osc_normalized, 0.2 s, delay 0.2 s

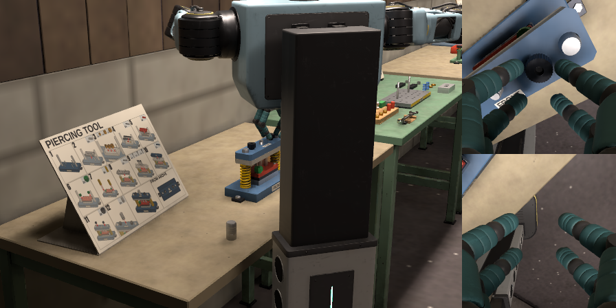R 363 -241 298, 0 0 -100, -1 -100 0, 34, tips 19 -25 131, 19 25 131, -19 25 131, -19 -25 131. L 423 -55 160, -1 0 -100, 13 -99 0, 26, tips 19 21 131, 19 -21 131, -19 -19 131, -19 19 131. Base. Camera -1292 521 665, 92 -24 -30, -25 -97 -1

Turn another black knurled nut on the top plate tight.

[0.000, 0.000, 0.000, 0.000, 0.000, 0.000, 0.39, 0.000, 0.000, 0.000, 0.000, 0.000, 0.000, 0.000, 0.000, 0.000, 0.000, 0.000, 0.000, 0.037, -0.026, -0.001, -0.007, -0.007, 0.663, 0.51, 0.000, 0.000, 0.000, 0.000, 0.000, 0.000, 0.000, 0.000, 0.000, 0.000, 0.000, 0.000, 0.000, 0.000, 0.000]
